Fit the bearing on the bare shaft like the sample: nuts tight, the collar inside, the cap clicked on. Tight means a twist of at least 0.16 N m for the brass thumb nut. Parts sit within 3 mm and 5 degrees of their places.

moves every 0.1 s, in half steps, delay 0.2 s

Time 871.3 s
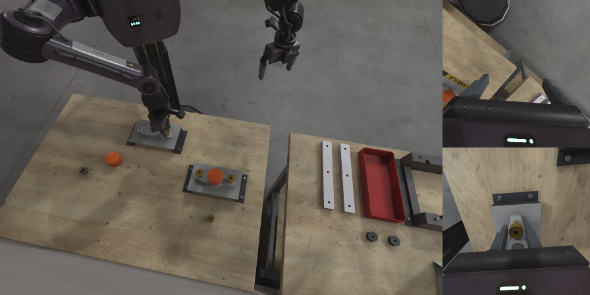C562 R442705373500600501493501400035e383589368 L549657408500600500591500541110e535565480

R498498502500396498500e504502500
R498498502500396498500e504500500
R498498502500394498500e506500502
R496500500500394500500
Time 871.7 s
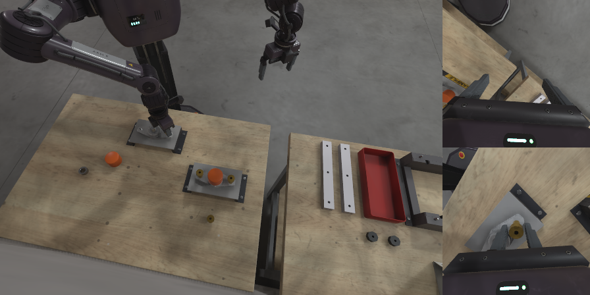C562 R442705373500600501575501434035e383589368 L549657408500600500591500541110e535565480

R496500500500402500480
R498498502500432498500
R498498502500470498500
R496498500500530500500
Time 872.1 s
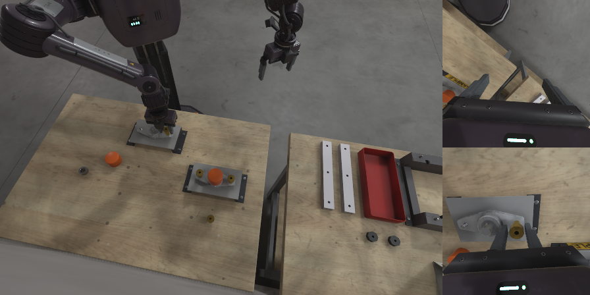C562 R442705373500600501600500497035e385585369 L549657408500600500591500541110e535565480

R496498500500582502500
R498500500500604502500
R496500500500606502500
R496500500500606502500
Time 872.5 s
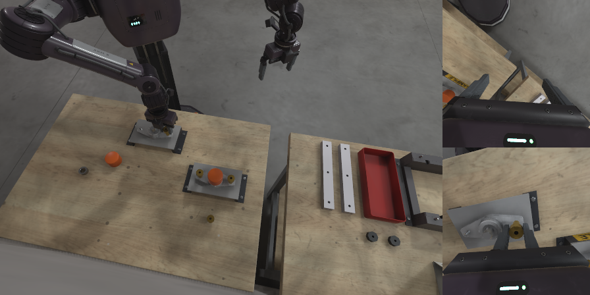C562 R442704373500600501587501451027e382589367 L549657408500600500591500541110e535565480

R496500500500606502500
R496500500500606502500e494524494
R496500500500606502500
R496500500500606502500
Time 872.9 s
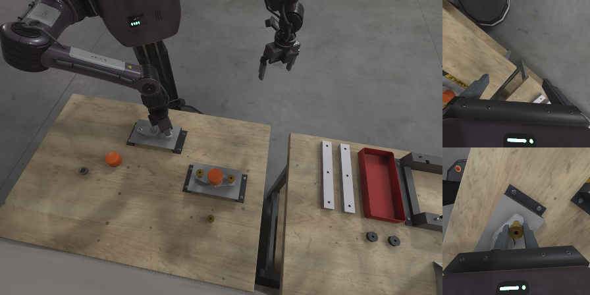C562 R442705373500600501534501406027e379594366 L549657408500600500591500541110e535565480

R496500500500606502500
R496500500500606502500
R496500500500604502500
R496500500500606502500e498518498
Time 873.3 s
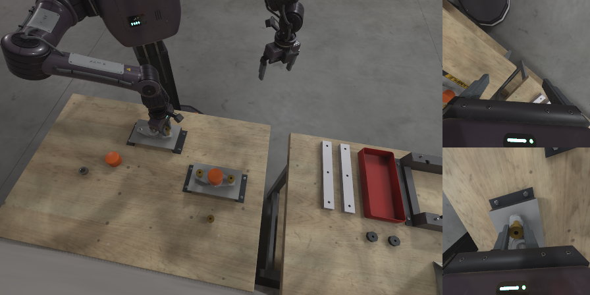C562 R442705373500600501445501416027e376602364 L549657408500600500591500541110e535565480

R496500500500606502500
R496500500500604502500
R496500500500606502500
R496498500500606502500e502516500 Le500502492
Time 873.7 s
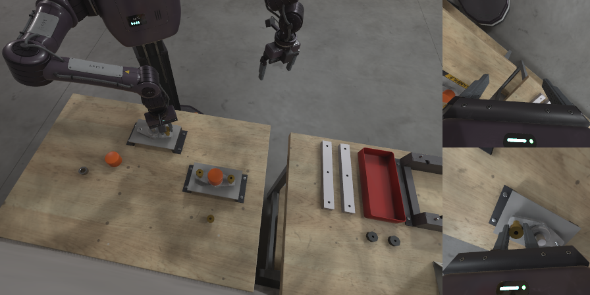C562 R442705373500600501402501483027e374607364 L549657408500600500591500541110e535565480

R496498500500606502500e508498500 Le500502492
R496498500500606504500
R496498500500606504500e508500500
R496498500500606502500e506494500
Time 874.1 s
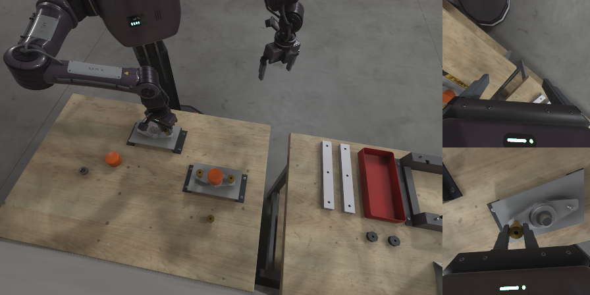C562 R442705373500600501420500560027e373609364 L549657408500600500591500541110e535566480

R496498500500606502500e506500500 Le500502492
R496498500502604502500e508496500 Le500502494
R496498500502598502500
R496498500502562502500
